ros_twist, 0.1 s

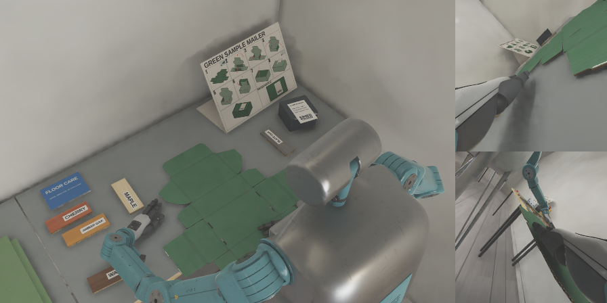R 265 -96 770, 18 33 -93, 44 82 37, 30, tips 56 104 75, 27 144 97, 4 154 100. L 567 274 783, 17 -28 -94, -49 81 -33, 29, tips 55 -104 74, 27 -143 97, 4 -153 102. Base. Camera -261 593 2181, 51 -41 -75, -62 -79 1

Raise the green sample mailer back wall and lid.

right_twist: {linear: {x: -0.001, y: -0.002, z: -0.052}, angular: {x: 0.00, y: 0.00, z: 0.00}}
right_gripper: {position: 0.030}
right_thumb: {thumb_x: 0.000, thumb_y: 0.000, thumb_z: 0.000}
right_index: {index_x: 0.000, index_y: 0.000, index_z: 0.000}
right_middle: {middle_x: 0.000, middle_y: 0.000, middle_z: 0.000}
left_twist: {linear: {x: 0.000, y: 0.000, z: 0.000}, angular: {x: 0.00, y: 0.00, z: 0.00}}
left_gripper: {position: 0.029}
left_thumb: {thumb_x: 0.000, thumb_y: 0.000, thumb_z: 0.000}
left_index: {index_x: 0.000, index_y: 0.000, index_z: 0.000}
left_middle: {middle_x: 0.000, middle_y: 0.000, middle_z: 0.000}
cmd_vel: {linear: {x: 0.000, y: 0.000}, angular: {z: 0.00}}
